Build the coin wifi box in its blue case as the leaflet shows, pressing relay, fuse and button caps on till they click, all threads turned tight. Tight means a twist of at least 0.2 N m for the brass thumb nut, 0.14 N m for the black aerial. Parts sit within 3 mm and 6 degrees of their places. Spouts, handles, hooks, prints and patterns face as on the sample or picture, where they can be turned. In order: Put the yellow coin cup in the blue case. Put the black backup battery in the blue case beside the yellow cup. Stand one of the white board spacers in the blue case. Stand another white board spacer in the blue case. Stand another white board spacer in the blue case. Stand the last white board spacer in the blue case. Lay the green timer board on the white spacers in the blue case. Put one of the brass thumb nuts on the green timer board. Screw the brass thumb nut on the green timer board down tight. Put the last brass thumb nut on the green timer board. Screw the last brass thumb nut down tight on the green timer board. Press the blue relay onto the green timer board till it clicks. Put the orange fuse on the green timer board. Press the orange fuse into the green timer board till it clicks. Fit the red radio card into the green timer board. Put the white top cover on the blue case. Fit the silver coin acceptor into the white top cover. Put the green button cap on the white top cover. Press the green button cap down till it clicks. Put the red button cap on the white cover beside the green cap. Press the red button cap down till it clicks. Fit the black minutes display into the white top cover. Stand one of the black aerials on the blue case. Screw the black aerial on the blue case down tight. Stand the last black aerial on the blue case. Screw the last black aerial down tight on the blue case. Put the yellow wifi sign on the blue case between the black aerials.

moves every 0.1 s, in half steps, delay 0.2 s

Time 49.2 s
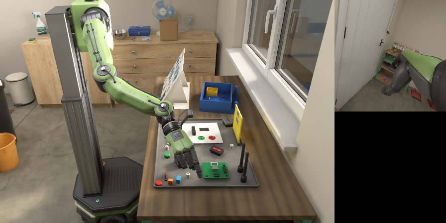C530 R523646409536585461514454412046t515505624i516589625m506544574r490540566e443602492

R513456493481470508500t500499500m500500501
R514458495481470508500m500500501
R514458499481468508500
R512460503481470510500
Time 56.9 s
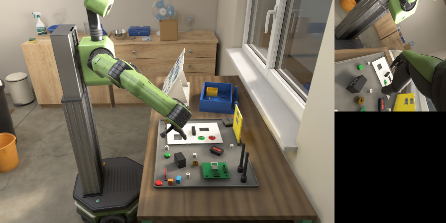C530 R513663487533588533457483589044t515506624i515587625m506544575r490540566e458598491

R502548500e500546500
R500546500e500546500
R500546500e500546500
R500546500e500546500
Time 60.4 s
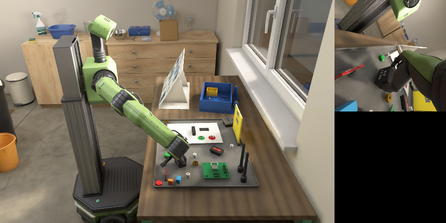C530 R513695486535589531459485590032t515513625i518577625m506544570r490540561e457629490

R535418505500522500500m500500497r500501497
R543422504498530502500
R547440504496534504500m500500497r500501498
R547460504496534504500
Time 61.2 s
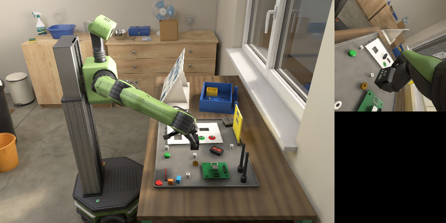C530 R529672487539591515494486599032t516513625i514577625m506544564r490542557e456619492

R512496501
R504498500500504500500
hold
hold
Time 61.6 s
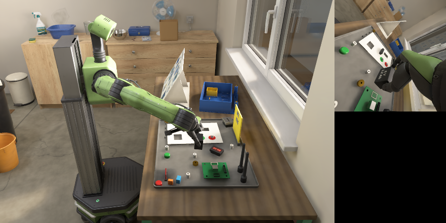C530 R533671487540591510504487599032t516513625i514577625m506545562r490543556e456617493

hold
B500500505
B500500515
B500500527
R502498504 B500500538
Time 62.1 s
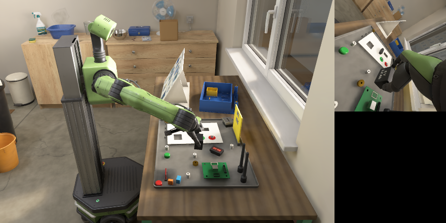C530 R533671487540591510504487599032t516513625i514577625m506545562r490543556e456617493

B500500547
R500498504 B500500556
B500500564
R500498504 B500500571
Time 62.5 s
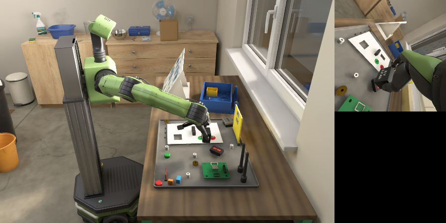C530 R544671502539591514494487599032t516513625i514577625m506545562r490543556e467617499

B500500576
B500500579
B500500582
B500500583
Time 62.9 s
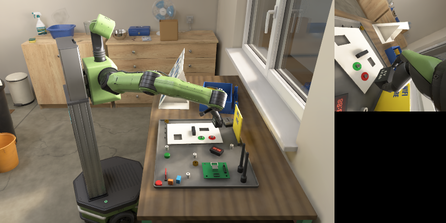C530 R562671534535591522474487596032t516513625i514577625m506545562r490543556e486617516

B500500582
B500500580
B500500577
B500500571
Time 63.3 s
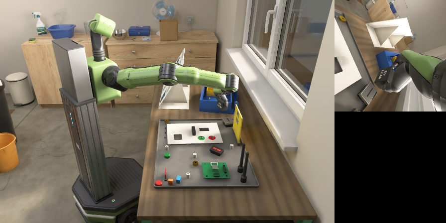C530 R574671575529591530452487587032t516513625i514577625m506545562r490543556e505617540

B500500565
Rt501537490r500501500 B500500557
B500500548
R500496497 B500500538
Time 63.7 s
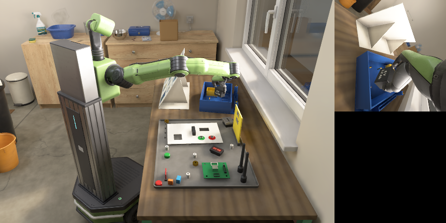C530 R576671614522591535435487575032t516513625i514577625m506545562r490543556e516617564

B500500528
R500498497 B500500518
R500498497
hold
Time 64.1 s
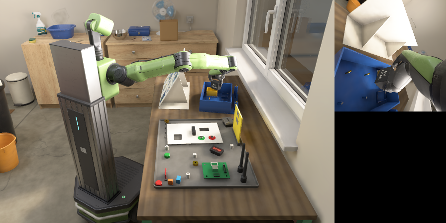C530 R573671635517591537427487567032t515513625i514577625m506545562r490544556e520617579

R500498497
hold
hold
hold
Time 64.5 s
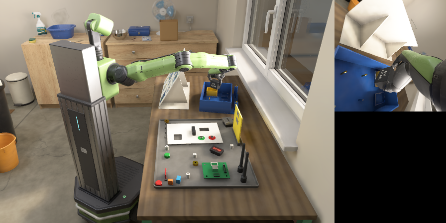C530 R573671637517591538426487566032t515513625i514577625m506545562r490544556e520617581

R504498507500508500500
R510498516497516500500
R517498523497522500500
R521500527497528500500
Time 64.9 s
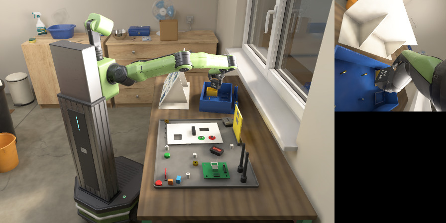C530 R574672637518591537428487568032t515513625i514577625m506545562r490544556e520617580

R525504531499532499500
R526508533499536499500
R528510534499536499500
R528512534499538499500
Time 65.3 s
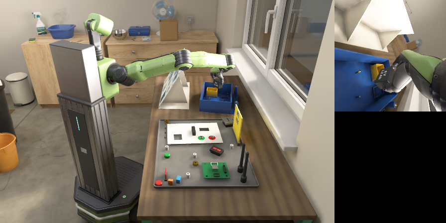C530 R579673643525592530444488582032t515513625i514577625m506545562r490544556e520616581

R528516531501538499500
R526518527501538499500
R525520526503536497500
R525520526504536496500
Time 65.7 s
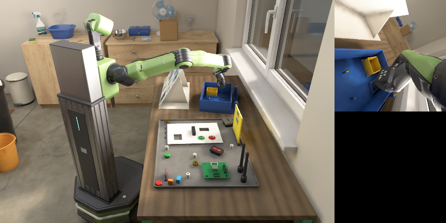C530 R585676649533592522468489594032t515513625i514577625m506545562r490544556e520615583

R522522523504538496500
R521522519504536496500
R518520516504532496500
R515520513506526497500
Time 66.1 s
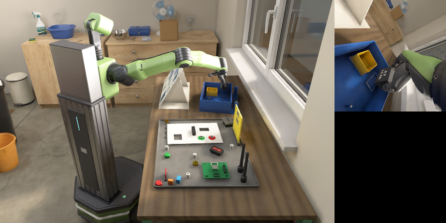C530 R591681654539591514494487599032t515513625i514577625m506545562r490544556e520614585

R513514510504520496500
R507510507504516496500
hold
hold
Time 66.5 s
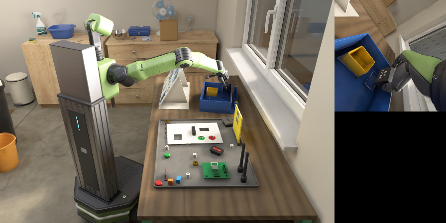C530 R594685656544589510511484598032t515513625i514577625m506545562r490544556e520615587

hold
R500498500
hold
R500506500e500506503
R500522500e500522503
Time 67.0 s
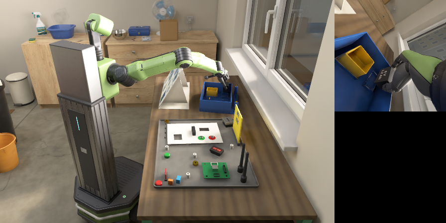C530 R594685656544589510514483598032t515513625i514577625m506545562r490544556e520615587

R500534500e500532503
R500530500e500530503
R499514501e500516503
hold
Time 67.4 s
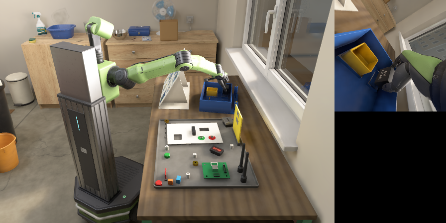C530 R594691656544589509514483598032t515513625i514577625m506545562r490544556e520619587

hold
hold
hold
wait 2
R500498500
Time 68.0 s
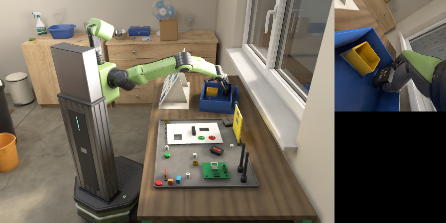C530 R594692656544589509514483598032t515513625i514577625m506545562r490544556e520621587

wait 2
R500494500
R500482500e499484501
R499470501e500470503
R497468500e501468501
R497482500
hold
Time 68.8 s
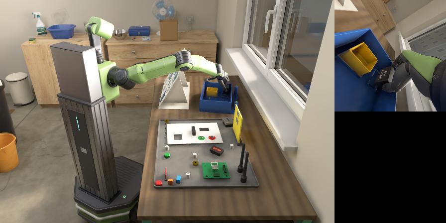C530 R594689656544589509514483598032t515513625i514577625m506545562r490544556e520618587

hold
hold
hold
R497508503496502499500
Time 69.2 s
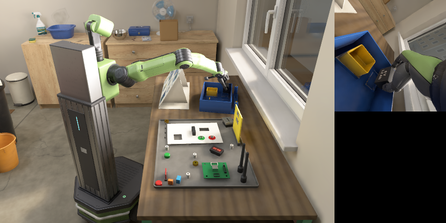C530 R594687656544589509514483598032t515513625i514577625m506545562r490544556e520616587

R496522504494504497500
R496528504493504496500
R497524503494502497500
R497512503
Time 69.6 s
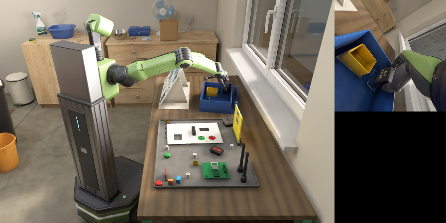C530 R594689657545589507515485598032t515513625i514577625m506545562r490544556e521615588

R499504501
R500498500500500500500
hold
R499496501
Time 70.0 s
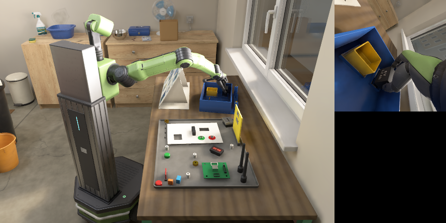C530 R593692657547588504516487598032t515513625i514577625m506545562r490544556e521616590

hold
hold
hold
hold
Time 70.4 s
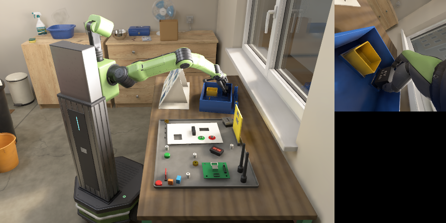C530 R594692657546589504516487598032t515513625i514577625m506545562r490544556e521616590

hold
R499498501500500494500
R497500503499500490500
R497502503499500484500
R496502501499502484500
R494500500500502486500
R494500500499500487500
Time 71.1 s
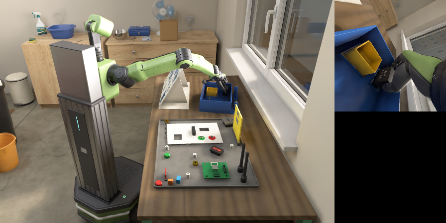C530 R594693657552585504515487598032t515513625i514577625m506545562r490544556e521617589

R496502501496500493500
R497506503494500497500
R499504501
R499502499500500500500
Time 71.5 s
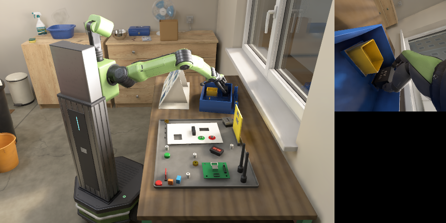C530 R593693657559581503514487598032t515513625i514577625m506545562r490544556e521617588

R499500496
R499500496503500500500
hold
R496498501
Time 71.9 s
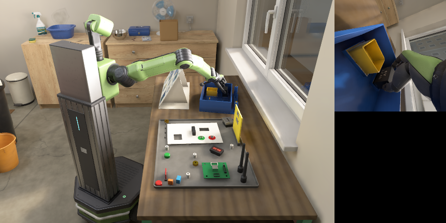C530 R593694657559581502514487598032t515513625i514577625m506545562r490544556e521617588

hold
R496500501501500501500
R500500500501500507500
R504500501500500514500
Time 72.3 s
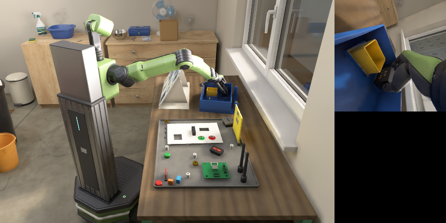C530 R592694657559581502514487598032t515513625i514577625m506545562r490544556e521617587

R508500503497500517500
R508500503497500517500
R506502503496500510500
hold
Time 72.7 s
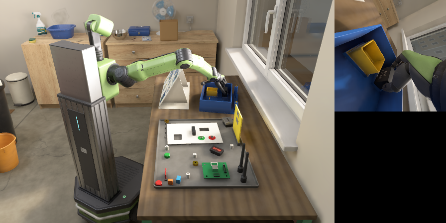C530 R593695657552585502515488598032t515513625i514577625m506545562r490544556e521616590

R500502503497500500500
R501502501
hold
hold
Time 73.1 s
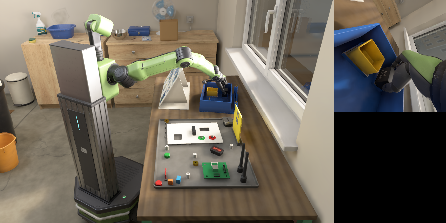C530 R593695657548588500516491598032t515513625i514577625m506545562r490544556e521616593

hold
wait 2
R500498503
hold
hold
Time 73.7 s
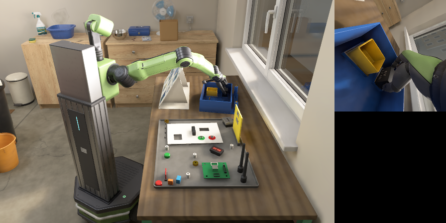C530 R594696657548588499516492598032t515513625i514577625m506545562r490544556e521616594

R499498501
hold
hold
hold
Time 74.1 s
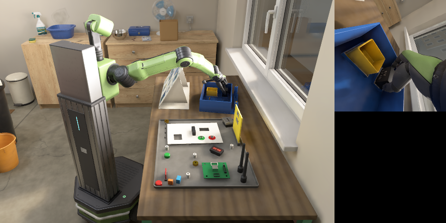C530 R593696658548588499516492598032t515513625i514577625m506545562r490544556e521616594

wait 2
R500502503499500499500
R500506503497500497500
R500506503496500499500
R500504503
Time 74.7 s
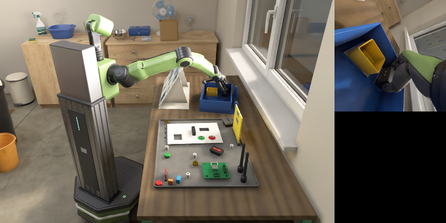C530 R593696658549587499516493598032t515513625i514577625m506545562r490544556e521616594

hold
hold
hold
R499498501501500501500t501530493i505472493
R500494500503500500500t500523496i504479496
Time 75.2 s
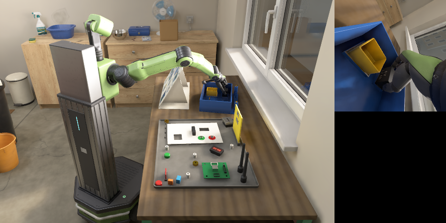C530 R594697658549587497516494598032t514513625i514577625m506545562r490544556e521616596

Rt500518497i503483497
R501498501t500515498i500486498
Rt500513498i500488498
R500500503t500511499i499490499
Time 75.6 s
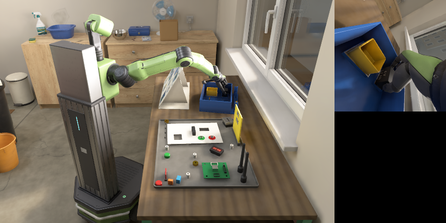C530 R594696658549587498516493598033t514513624i517577625m506545562r490544556e521616595

R499500501t500510499i500491499
R497500500i500492499
R499500499497500500500t501509499m500500501
Ri501493499r500499501
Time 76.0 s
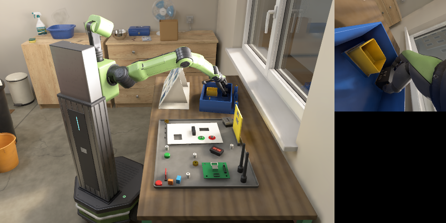C530 R594696658549587499516492598034t514512624i515578626m506545562r490544556e521617595

R499502501t501508499m500500502
R500504503
Rt500508500r500500501
Ri500494500m500500501
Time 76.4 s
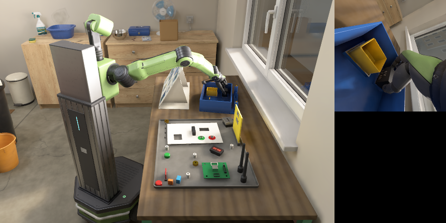C530 R593697658549587498516493598034t515511624i515578625m506545564r490543557e521616595

Rt501508500i500495500r500500501
hold
Rr500499501
hold
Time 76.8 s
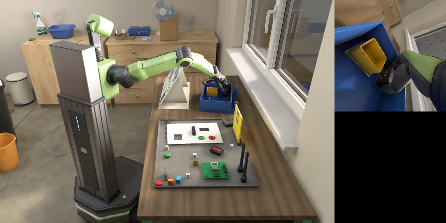C530 R594697658549587498516493598035t514511624i515577626m506545565r490543558e521616595

R500502500t501506500i501496500
Rt500502500i500499500r500501500
Rt500499500i500501500
Rt500498500i500502500
Rt500497500i500504500
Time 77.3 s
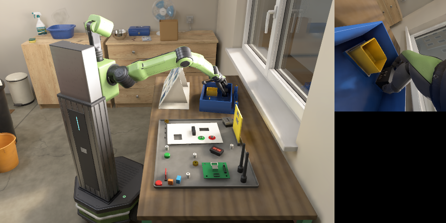C530 R594697658549587498516493598035t515511625i515578626m506545565r490542558e521617595

Rt500496500i500505500
Rt500497500
Rt500501500i500504500
Rt500502500
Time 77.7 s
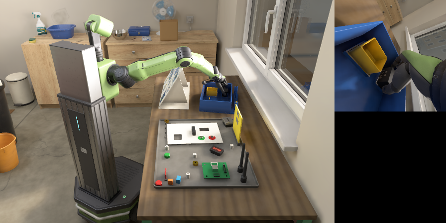C530 R594697658549587498516493598040t515507625i515580626m506545565r490543558e521617595

hold
Ri500503499
hold
hold
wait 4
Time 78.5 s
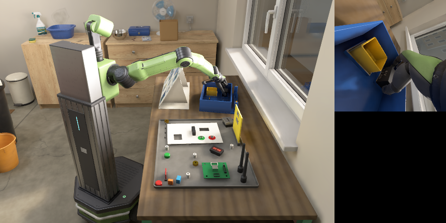C530 R594697658549587498516493598041t515508625i515583625m506545565r490543558e521617595

R500482503503496500500
R501462501504492501500i499501500
R507442502507490504500
R511432503506490506500
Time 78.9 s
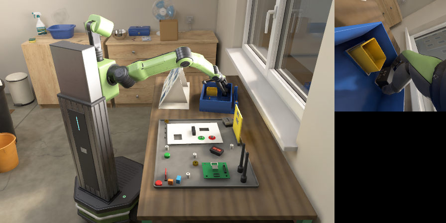C530 R594695658549587500514492599041t515508625i515583625m506545565r490543558e521616595

R515420507504492507500i500501501
R513412510501494510500i501501500m500499504r500498503
R504408510503496514500m500500506r500499505
R494406511504496518500t500501500m500500506r500498506
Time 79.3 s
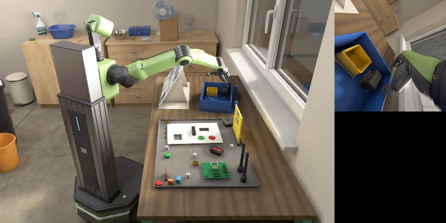C530 R596680659545589506508489599042t515508625i514585626m506545565r490543558e520613593

R480418511504498524500m500500505e487482521
R470432512502502528500m500499503r500499503
R466456511501504527500m500499502
R467484507503506523500
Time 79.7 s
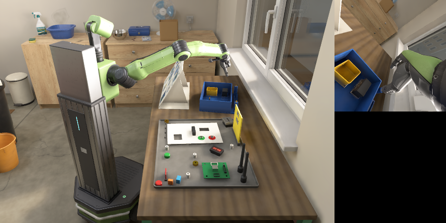C530 R593662662531595509508488599041t515508625i515585625m506544573r490540565e518608597

R476498507503506517500
R483504505501504513500
hold
R496502501
